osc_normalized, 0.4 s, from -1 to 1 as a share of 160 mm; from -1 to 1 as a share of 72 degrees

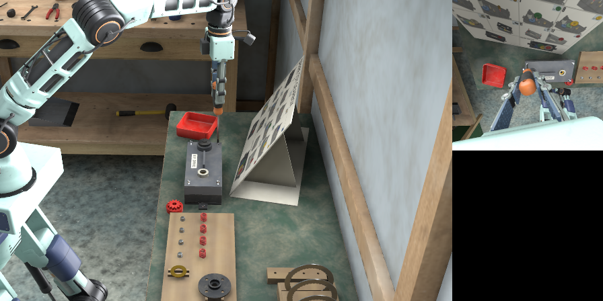R 475 407 239, 0 0 -100, 45 -89 0, 32. Base. Camera 799 -1054 1051, -16 81 -56, 98 22 3

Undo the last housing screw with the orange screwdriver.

[0.015, -0.011, 0.002, 0.003, 0.003, 0.713, 1.00, 0.000, 0.000, 0.000]
